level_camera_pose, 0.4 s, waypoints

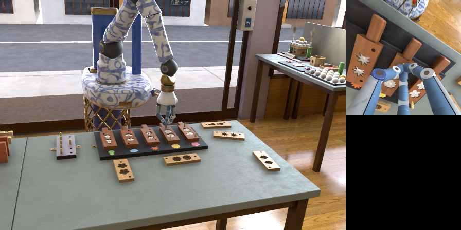R 0 604 1406, 0 100 -1, 95 0 30, 0, tips 0 -6 147, 7 3 147, -5 3 145. Base. Camera 664, 2 37 93, 100 -5 0
R500651601500600499595500530000t500500500i500500500m500500500 B500500500

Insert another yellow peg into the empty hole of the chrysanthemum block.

R499649601499600500595501531000t500498500i501501500m499500501
